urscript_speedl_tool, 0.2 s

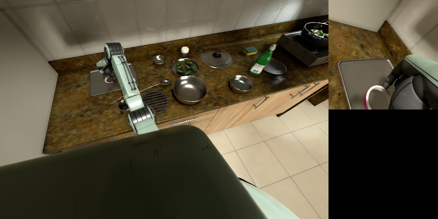R -344 581 598, -2 100 3, -82 -3 57, 39, tips 20 16 148, 20 96 150, 8 53 81, -13 49 72. Base. Head 76 58. Camera 1526, 0 85 53, 100 0 0

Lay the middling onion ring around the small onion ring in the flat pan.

speedl(in_tool([-0.095, -0.183, -0.075, -0.12, -0.08, 0.33]), a=5)
rq_move(201)
set_thumb([0.000, 0.000, 0.000])
set_index([-0.002, -0.005, 0.001])
set_middle([0.000, 0.000, -0.005])
set_ring([0.000, 0.000, 0.000])
set_base([0.000, 0.000, 0.00])
set_head([0.00, 0.00])
